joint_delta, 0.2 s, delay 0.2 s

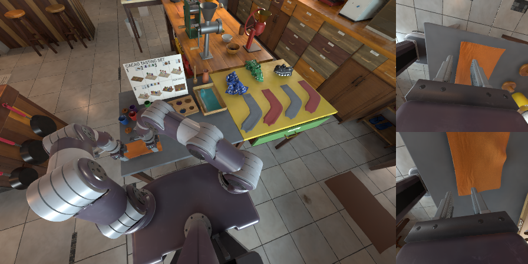R joints -44 64 7 77 0 31 134, 403 145 61, 1 0 -100, 100 2 1, 43. L joints 23 20 75 57 1 28 -113, 399 329 59, 0 -1 -100, 100 1 0, 43. Torso joints 826. Base. Camera 6 -16 844, 47 -15 -87, -30 -96 0

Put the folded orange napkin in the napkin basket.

R495503500496504500514500 L505504500496490492490500 B500500500
